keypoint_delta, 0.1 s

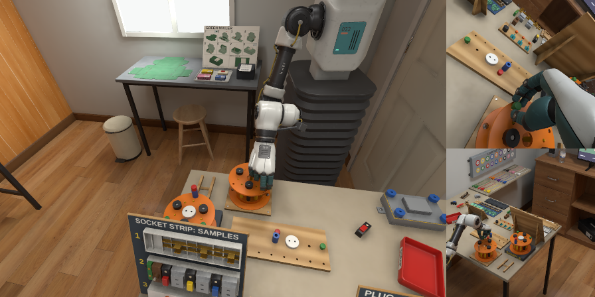R 116 568 486, 0 100 0, -19 0 -98, 11, tips 16 34 125, 24 61 126, 7 60 126, -10 43 56, -22 42 51. Base. Camera 685, -2 65 76, 100 4 0

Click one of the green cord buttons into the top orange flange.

R499492495503500513497500486t500493500i500507500m500508500r500498502l500499503 B500500500
